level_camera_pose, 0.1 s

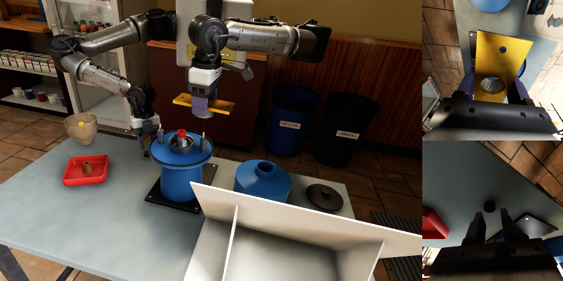R -197 497 733, 8 98 -17, 89 1 46, 32. L 0 267 584, 1 100 0, -33 1 -94, 58. Camera 552, 3 54 84, 100 -6 0
R451624433508598483589501546032 L500567396501600500467501406058

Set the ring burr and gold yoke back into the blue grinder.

R451624433512599490560500580032 L489570393500600500473500404047
